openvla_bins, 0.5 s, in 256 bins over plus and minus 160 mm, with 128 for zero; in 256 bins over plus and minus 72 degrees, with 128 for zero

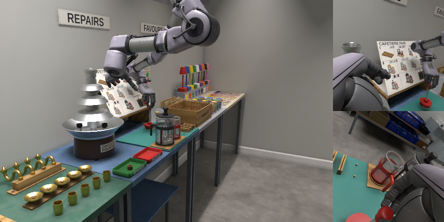R -103 -32 1650, -1 97 22, 62 18 -76, 15, tips 15 31 123, 22 62 125, 5 61 125, -11 40 63, -27 37 57. L -168 -117 1153, 37 52 77, 68 41 -60, 96, tips 15 10 124, 26 -103 125, 5 -104 125, -16 -104 121, -39 -101 104. Base. Camera 513, 1 -97 -23

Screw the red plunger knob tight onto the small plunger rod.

129 132 128 128 204 146 1 130 138 121 127 122 125 128 122 125 128 129 124 128 129 125 128 128 128 128 128 128 255 128 128 128 128 128 128 128 128 128 128 128 128 128 128 128 128 128 128
